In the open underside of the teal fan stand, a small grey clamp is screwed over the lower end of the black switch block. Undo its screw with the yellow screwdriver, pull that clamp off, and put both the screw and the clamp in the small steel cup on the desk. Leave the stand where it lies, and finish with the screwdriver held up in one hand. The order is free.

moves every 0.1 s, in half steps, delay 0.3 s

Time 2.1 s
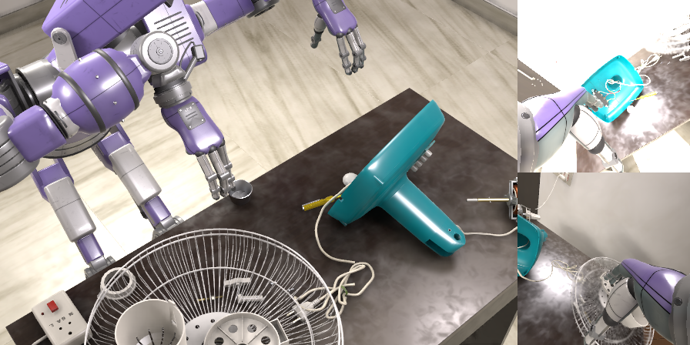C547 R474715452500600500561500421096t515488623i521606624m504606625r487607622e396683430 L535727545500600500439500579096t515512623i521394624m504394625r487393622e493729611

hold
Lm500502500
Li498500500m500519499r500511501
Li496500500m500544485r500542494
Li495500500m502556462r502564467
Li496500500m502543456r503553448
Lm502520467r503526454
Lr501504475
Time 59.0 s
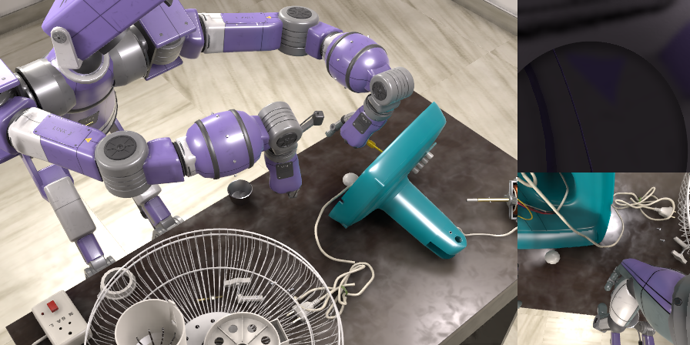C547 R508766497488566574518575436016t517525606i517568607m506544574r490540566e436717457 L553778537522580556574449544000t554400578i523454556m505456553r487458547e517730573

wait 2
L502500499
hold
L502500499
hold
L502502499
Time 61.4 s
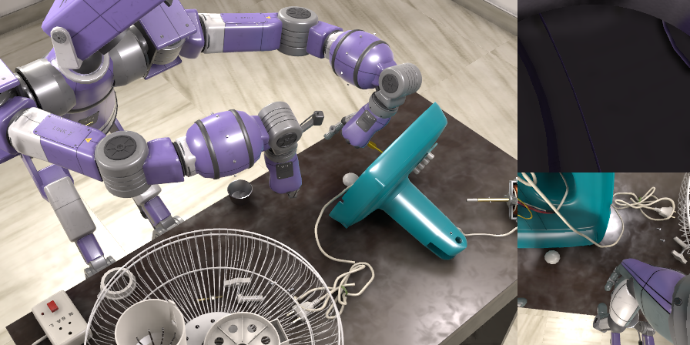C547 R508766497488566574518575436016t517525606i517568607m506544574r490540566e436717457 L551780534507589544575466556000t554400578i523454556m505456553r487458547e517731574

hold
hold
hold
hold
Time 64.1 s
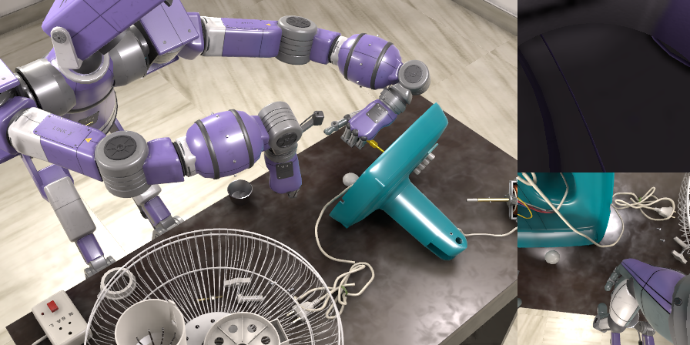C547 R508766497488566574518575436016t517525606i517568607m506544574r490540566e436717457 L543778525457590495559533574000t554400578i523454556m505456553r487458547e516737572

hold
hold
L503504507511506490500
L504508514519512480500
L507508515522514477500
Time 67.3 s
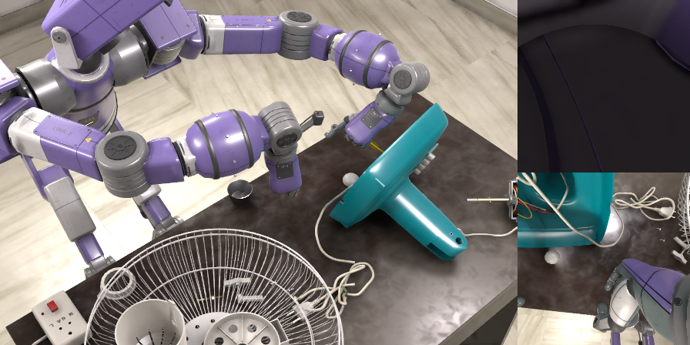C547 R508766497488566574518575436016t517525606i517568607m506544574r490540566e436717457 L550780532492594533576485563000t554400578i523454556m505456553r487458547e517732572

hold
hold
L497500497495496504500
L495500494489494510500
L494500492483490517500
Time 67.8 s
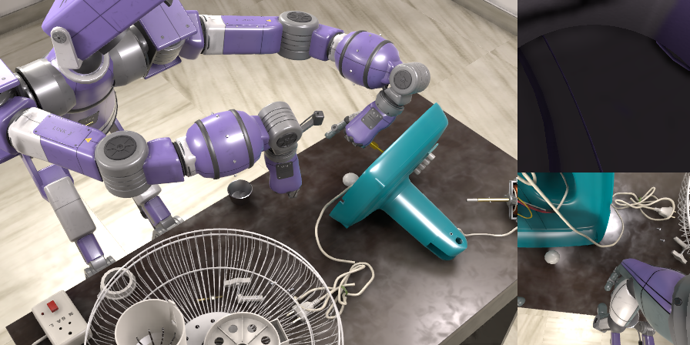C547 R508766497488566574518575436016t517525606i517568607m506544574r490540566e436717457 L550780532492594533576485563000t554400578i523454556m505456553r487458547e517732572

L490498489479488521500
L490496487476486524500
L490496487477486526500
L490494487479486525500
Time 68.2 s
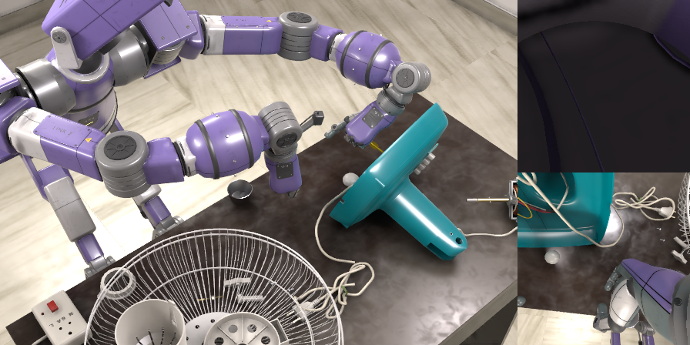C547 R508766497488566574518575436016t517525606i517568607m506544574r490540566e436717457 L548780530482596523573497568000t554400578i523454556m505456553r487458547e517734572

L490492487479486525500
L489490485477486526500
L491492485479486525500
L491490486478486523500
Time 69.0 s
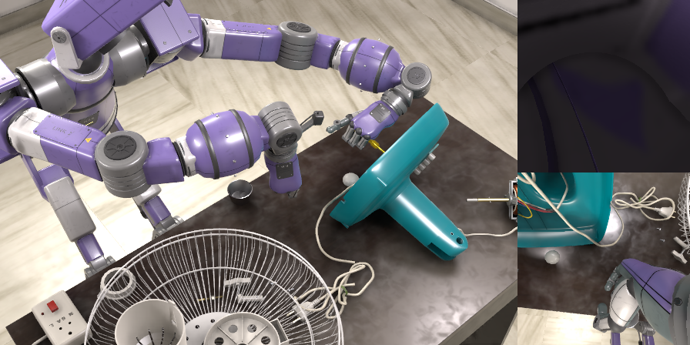C547 R508766497488566574518575436016t517525606i517568607m506544574r490540566e436717457 L542776523446582483548547574000t554400578i523454556m505456552r487458547e516740571

L496486486478484523500
L497484488478484523500
L497482488478484523500
L499484487478484523500
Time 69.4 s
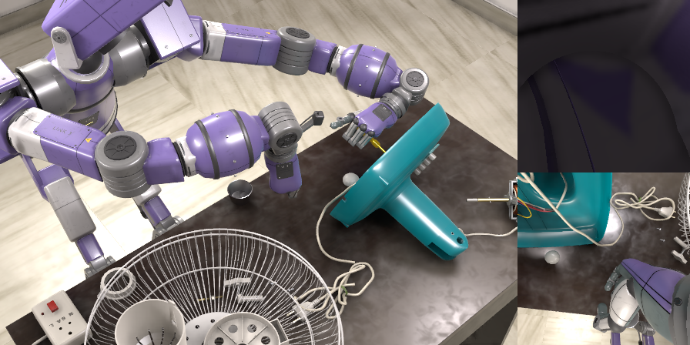C547 R508766497488566574518575436016t517525606i517568607m506544574r490540566e436717457 L541773519435567464529565570000t554400578i523454556m505456552r487458547e514744571

L499484489479484525500
L501484488479482525500
L502484490480484523500e488512521
L501486493482486519500e491508518
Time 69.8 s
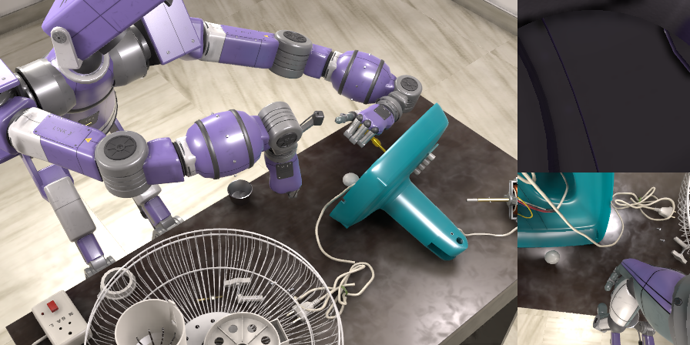C547 R508766497488566574518575436016t517525606i517568607m506544574r490540566e436717457 L540768516430548447508579561000t554400578i523454556m505456552r487458547e512748574

L502490495486490513500e492508510
L500494496e495508503
hold
hold
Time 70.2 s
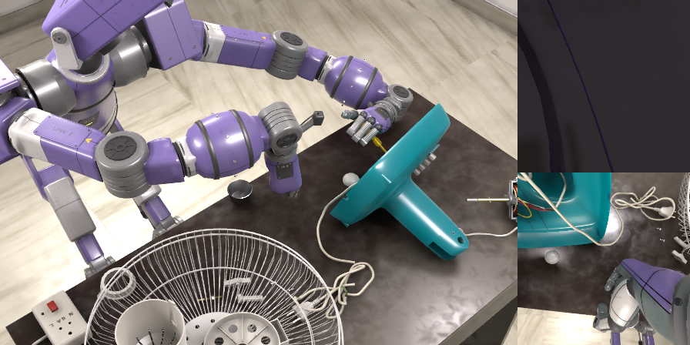C547 R508766497488566574518575436016t517525606i517568607m506544574r490540566e436717457 L541765514431531435491586551000t554400578i523454556m505456552r487458547e509750577

hold
hold
L500506504507506492500
L497512508515512484500
L498514510518516481500
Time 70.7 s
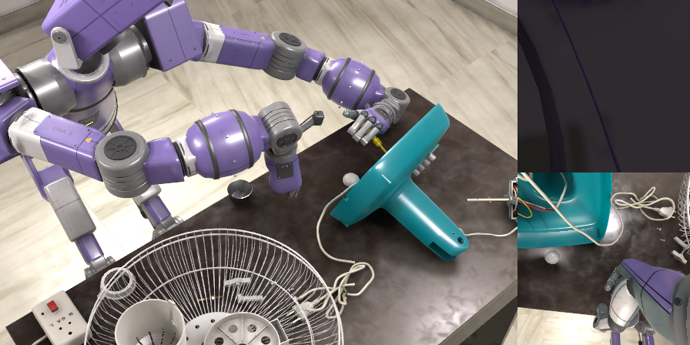C547 R508766497488566574518575436016t517525606i517568607m506544574r490540566e436718457 L541764513431530434490586550000t554400578i523454556m505456552r487458547e509751577

L501514511517516479500
L501516511519516478500
L500514509518514481500
L501508506512508488500
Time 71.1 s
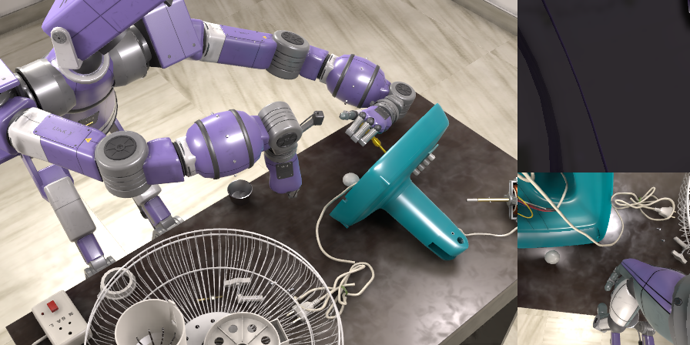C547 R508766497488566574518575436016t517525606i517568607m506544574r490540566e436717457 L541768516431548447509579560000t554400578i523454556m505456552r487458547e512748574

hold
L496498502
L493496503
L490494507
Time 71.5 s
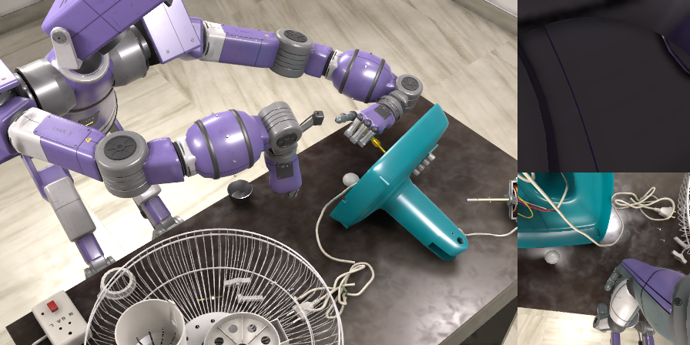C547 R508766497488566574518575436016t517525606i517568607m506544574r490540566e436718457 L541770517432557454518574565000t554400578i523454556m505456552r487458547e513745573

L489492510
L484490512
L482488513
L484488512
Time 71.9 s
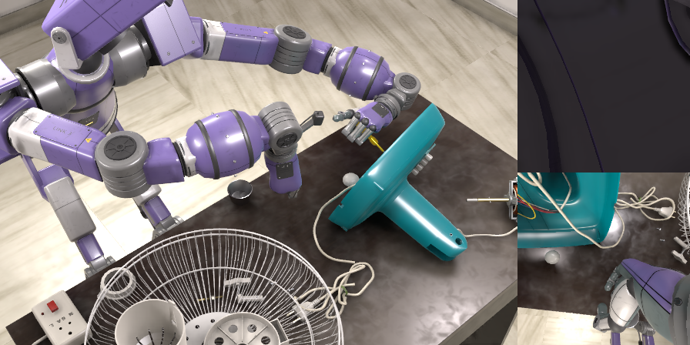C547 R508766497488566574518575436016t517525606i517568607m506544574r490540566e436718457 L539769519432557454518574565000t554400578i523454556m505456552r487458547e512744577

L488492508
L495496503
hold
hold
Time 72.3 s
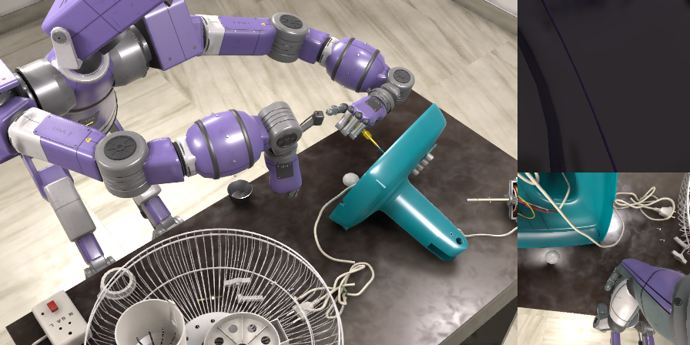C547 R508766497488566574518575436016t517525606i517568607m506544574r490540566e436718457 L535767521432557454518574565000t554400578i523454556m505456552r487458547e511741584

L500500500500502500500
hold
hold
hold
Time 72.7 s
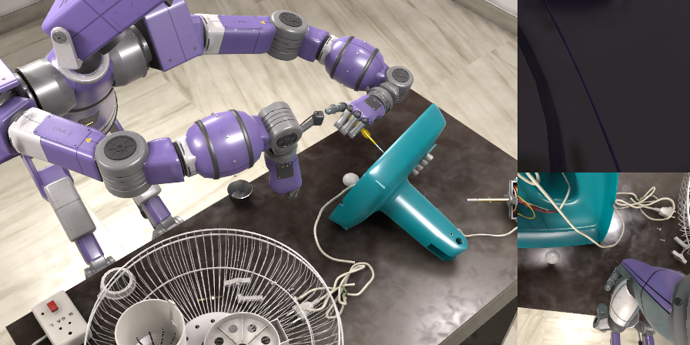C547 R508766497488566574518575436016t517525606i517568607m506544574r490540566e436718457 L535767521432557454518574565000t554400578i523454556m505456552r487458547e511741584

hold
hold
hold
R500498500
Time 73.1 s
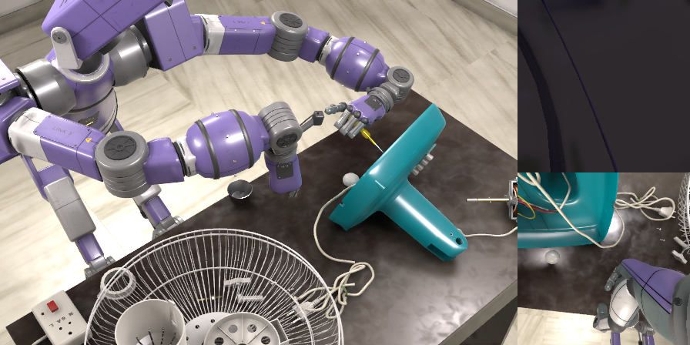C547 R508766497488566574518575436016t517525606i517568607m506544574r490540566e436718457 L535767521432557454518574565000t554400578i523454556m505456552r487458547e511741584

L500498500
R500498500e499506494 Le501502511
Re502512490 Le502506514
Re502516490 Le502510514
Re503516492 L501496502e501508513
Re503518492 Le501508513
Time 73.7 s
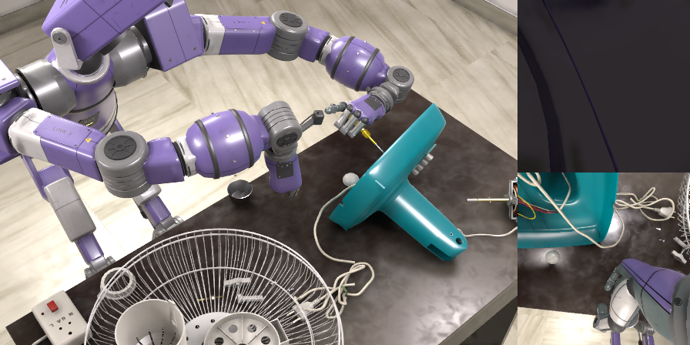C547 R508766497488566574518575436016t517525606i517568607m506544574r490540566e436719456 L535767521432557454518574565000t554400578i523454556m505456552r487458547e511742585

R500502500 L500500500
Re502512495 L500502500e501506506
L500500500
hold
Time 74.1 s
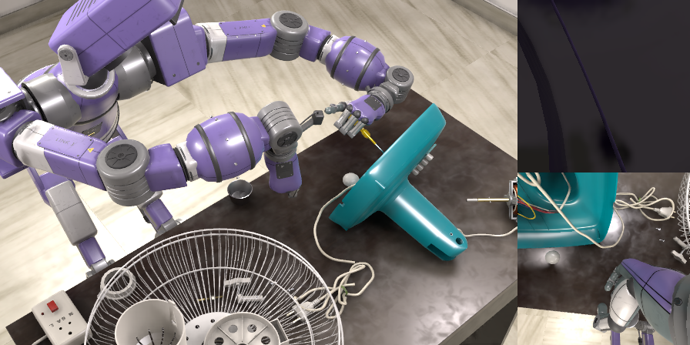C547 R508766497488566574518575436016t517525606i517568607m506544574r490540566e437722455 L535767521432557454518574565000t554400578i523454556m505456552r487458547e512743587

hold
hold
hold
R499500498 L489514505503500483500
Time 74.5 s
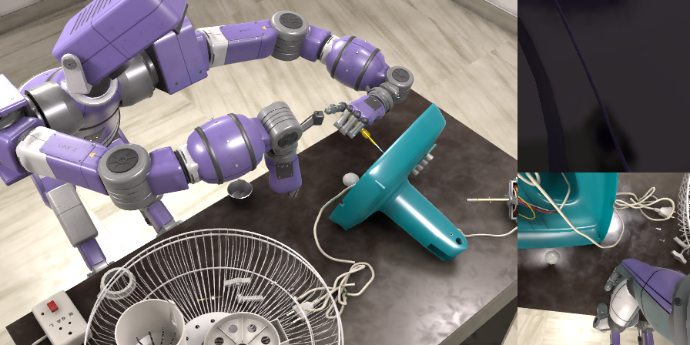C547 R508766497488566574518575436016t517525606i517568607m506544574r490540566e437723454 L535766521432557454518574565000t554400578i523454556m505456552r487458547e512744588

R499498498500502500500 L479524512508504465500
R497494497e496486495 L478520528520514458500
R496492495e493478494 L482514542533524456500
R496492495497500499500 L484508547539528456500
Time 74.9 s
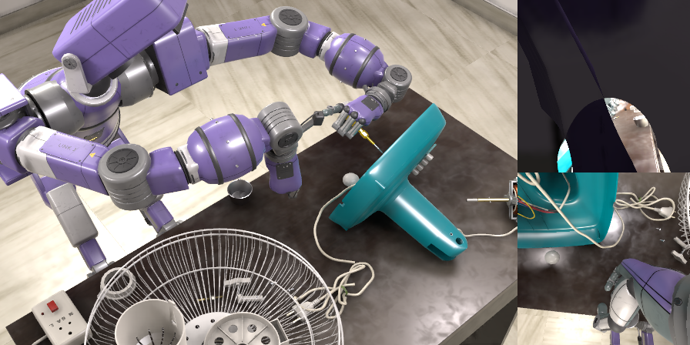C547 R508766497488566574518575436016t517525606i517568607m506544574r490540566e437723454 L533770522439566457528569567000t554400578i523454556m505456552r487458547e511738591

R496492495 L487506548540526457500
R496494495 L491502546540524457500
R497496497500502500500 L496502544542526457500
L512504530542524458500
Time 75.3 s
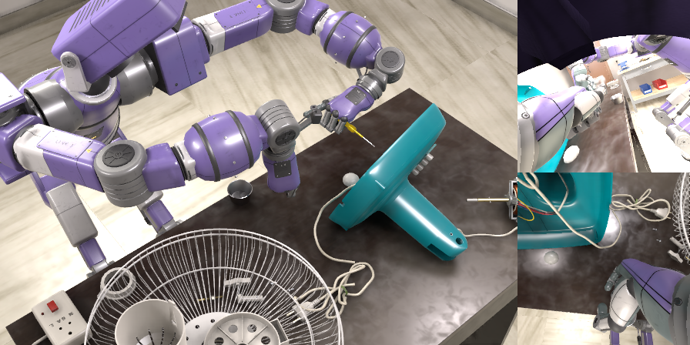C547 R507764496489567573518574435016t517525606i517568607m506544574r490540566e436719453 L530773535463592491561532573000t554400578i523454556m505456552r487458547e509724594

L525508517541524459500
R502500499 L532506512540522464500e515510480
L532498512541520465500
L530494508541520465500
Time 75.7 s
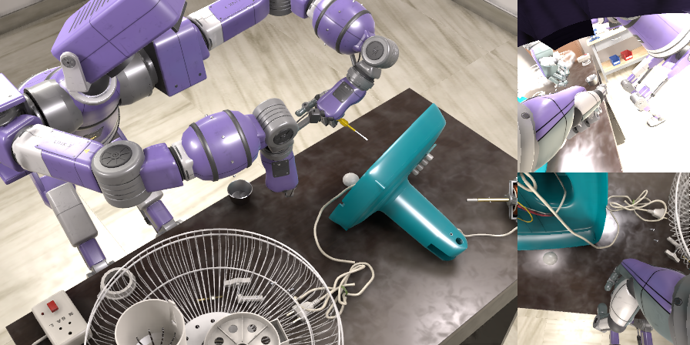C547 R506764496489567573517574435016t517525606i517568607m506544574r490540566e435719452 L534774541490597521576494565000t554400578i523454556m505456552r487458547e508717594

L533490505543524465500
L534488502545524464500
L535488499545524464500
L536486497544524462500
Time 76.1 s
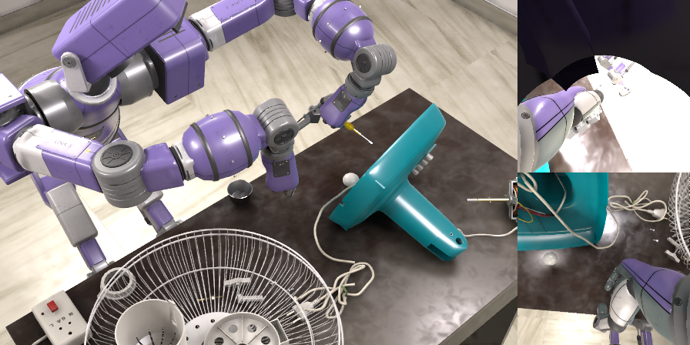C547 R506764496489567573517574435016t517525606i517568607m506544574r490540566e435719453 L542773544520585549578456544000t554400578i523454556m505456552r487458547e511708585

L535484495544524462500
L536482492544526462500
L536482488544528462500
L534482487542528463500e502486428
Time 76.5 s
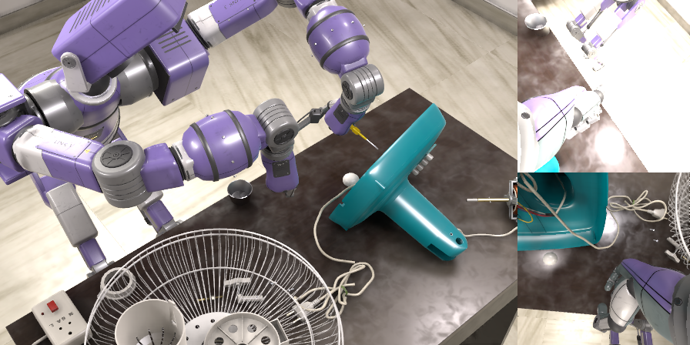C547 R506764495489567573517574435016t517525606i517568607m506544574r490540566e435719453 L551769545550555567567426511000t554400578i523454556m505456552r487458547e512695569

L531482486541528461500e507504444
L525484486538528458500e511518457
L520484486537528456500e509520454
L517482483537528456500e510524456
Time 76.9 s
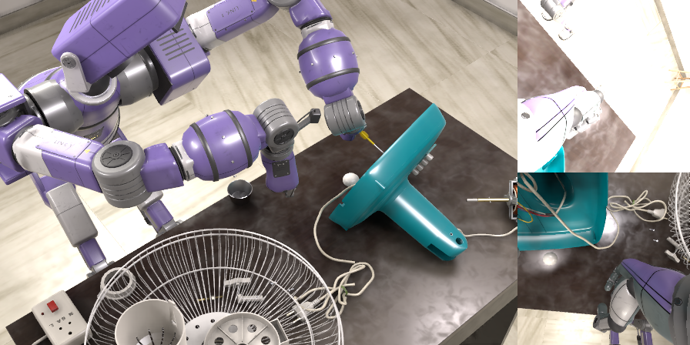C547 R506764495489567573517574435016t517525606i517568607m506544574r490540566e435719453 L560763541576510565538413470000t554400578i523454556m505456552r487458547e513691553

L514482483537526456500e510528451
L509484482534524460500
L506486484532520465500e503524450
L503490488525514473500e508530474
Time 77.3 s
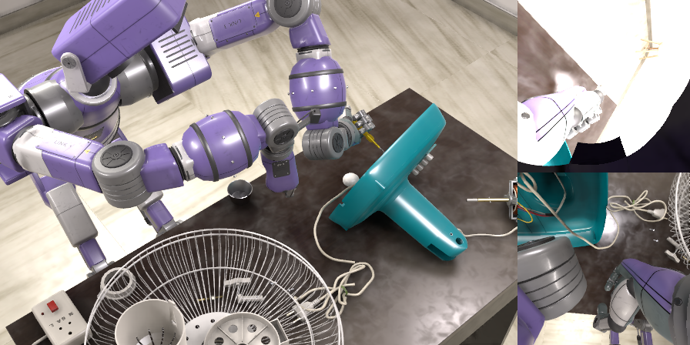C547 R506763495489567573517574435016t517525606i517568607m506544574r490540566e435719452 L563758538583474549506417445000t554400578i523454556m505456552r487458547e515696543

L503494492518510481500e507524486
L502496495510506489500
hold
hold
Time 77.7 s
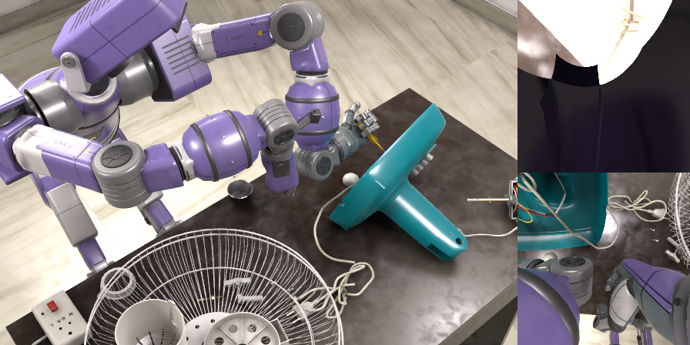C547 R506764496489567573517574435016t517525606i517568607m506544574r490540566e435719452 L564755534580449532482430431000t554400578i523454556m505456552r487458547e516702536

hold
L500500500
hold
L499500498
L500502496
L501504493
L502504495
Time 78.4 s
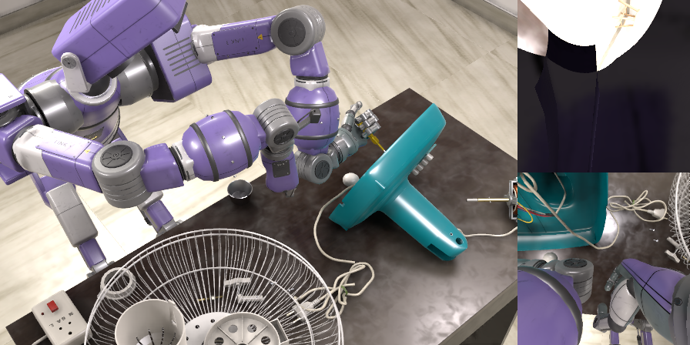C547 R506764495489567573517574435016t517525606i517568607m506544574r490540566e435719452 L564755534579446530480432430000t554400578i523454556m505456552r487458547e516702535

L503502497
L501500497
hold
L502500499
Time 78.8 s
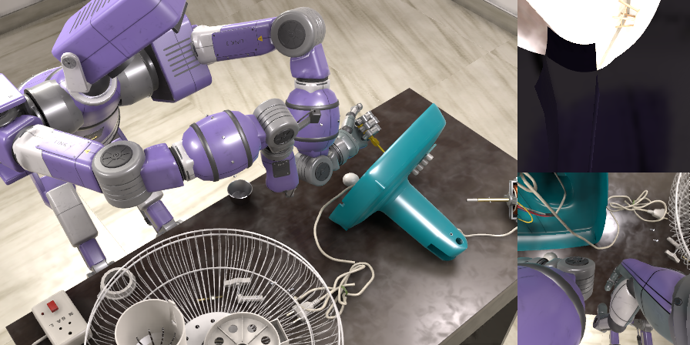C547 R506764495489567573517574435016t517525606i517568607m506544574r490540566e435719452 L564755533579446530480432430000t554400578i523454556m505456552r487458547e516703534

hold
hold
hold
hold
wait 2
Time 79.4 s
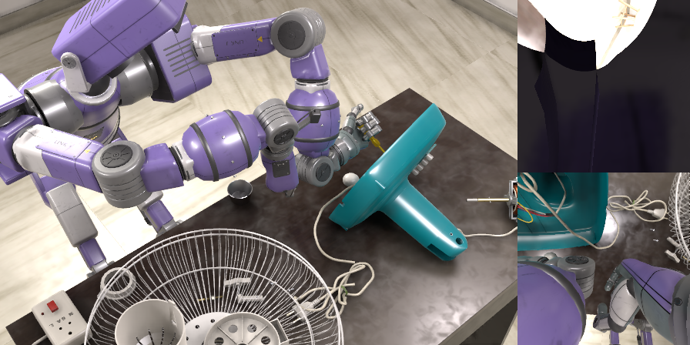C547 R506764495489567573517574435016t517525606i517568607m506544574r490540566e435719452 L565755532579447530480432430000t554400578i523454556m505456552r487458547e516703534

L502502499
hold
L501500497
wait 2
L501504502495498504500
L502506504489494510500
L503510505482490517500
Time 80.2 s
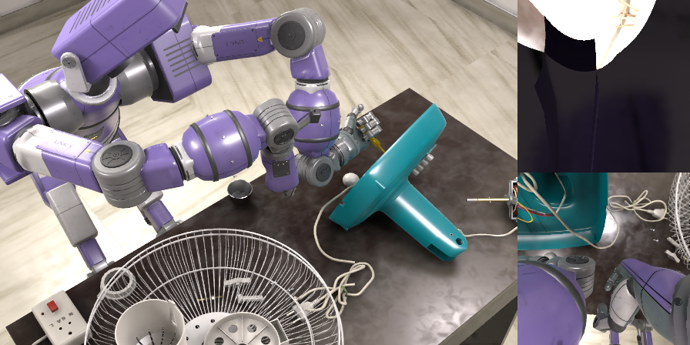C547 R506764496489567573517574435016t517525606i517568607m506544574r490540566e435719452 L565755532579447530480431430000t554400578i523454556m505456552r487458547e516703534

L503512507478486523500
L502512508477486526500
L502514508477486526500
L499514507477484526500
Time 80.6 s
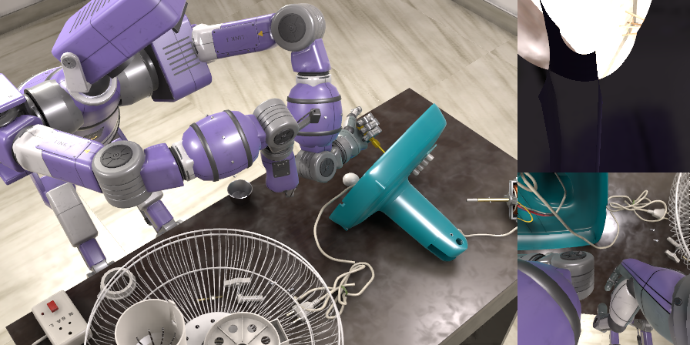C547 R506764496489567573517574435016t517525606i517568607m506544574r490540566e435719452 L565758534583463542496421439000t554400578i523454556m505456552r487458547e516701539

L499514507479484525500
L496514506477484526500
L495512504477484526500
L495512504477486526500
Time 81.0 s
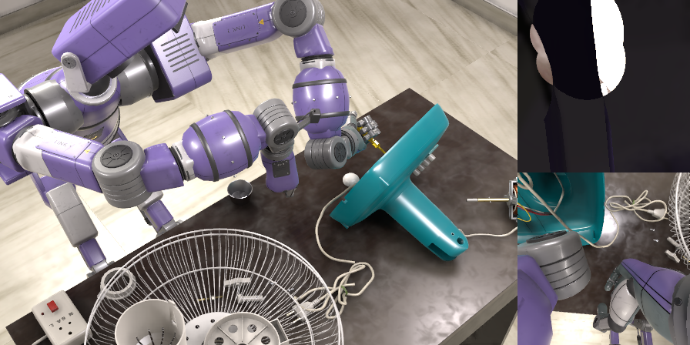C547 R506764495489567573517574435016t517525606i517568607m506544574r490540566e435719452 L565762536582487556518413454000t554400578i523454556m505456552r487458547e517700546

L495512503478486528500
L493514503477484526500
L492514502476484524500
L492516502473484523500
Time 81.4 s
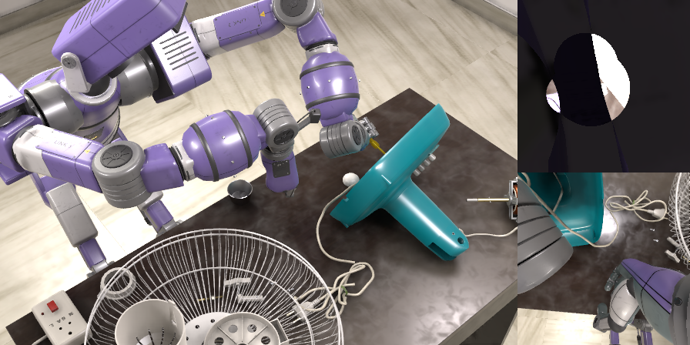C547 R506764495489567573517574435016t517525606i517568607m506544574r490540566e435719452 L564766537575513565540413472000t554400578i523454556m505456552r487458547e517701553

L491516500473484523500
L489516501475484523500
L488516499475484523500
L488516499473484523500
